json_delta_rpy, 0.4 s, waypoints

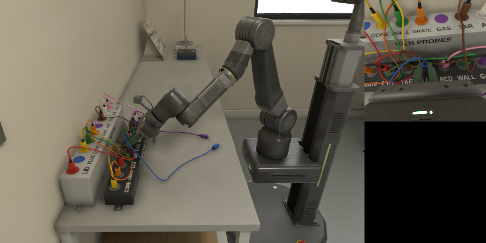R 673 245 60, 71 -1 -70, -1 -100 1, 13. Base. Camera 494 1053 567, -1 -89 -46, -100 1 0

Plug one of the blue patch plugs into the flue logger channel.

{"arm": {"position": {"x": 0.1, "y": -0.1, "z": 1.7}, "rotation": {"roll": -0.1, "pitch": -0.3, "yaw": 0.0}, "grip": 0.25}, "base": {"forward": 0.1, "left": 0.0, "turn_left": 0.0}}
